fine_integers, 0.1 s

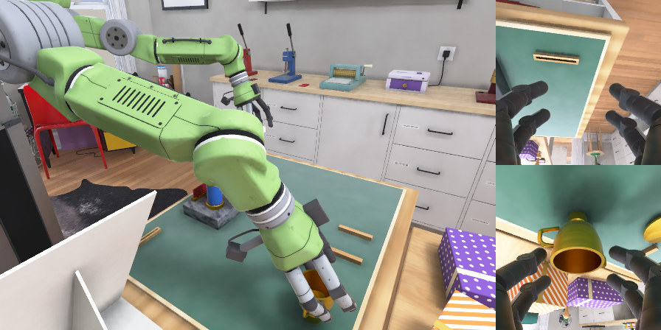R 737 -431 80, 53 1 -85, -2 100 0, 69, tips 18 -43 147, 18 42 146, -18 42 147, -18 -42 147. L 669 150 113, 38 -20 -90, 48 88 0, 68, tips 18 42 146, 18 -42 146, -18 -42 147, -18 42 146. Base. Camera 621 -734 424, 1 90 -45, 100 -2 -1
73730,-43095,8007,-337,25818,36,6899,1816,-4263,14668,1842,4237,14650,-1842,4214,14689,-1842,-4212,14691,66941,15030,11335,6663,26195,-1468,6777,1801,4184,14627,1842,-4193,14621,-1842,-4189,14663,-1842,4166,14648,0,0,0

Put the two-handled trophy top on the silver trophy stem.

73703,-43097,8064,-447,25827,79,6543,1816,-3963,14668,1842,3937,14649,-1842,3914,14689,-1842,-3912,14691,66949,15030,11316,6664,26204,-1475,6778,1802,4199,14627,1842,-4240,14617,-1842,-4191,14665,-1842,4215,14650,-4,-1,-2
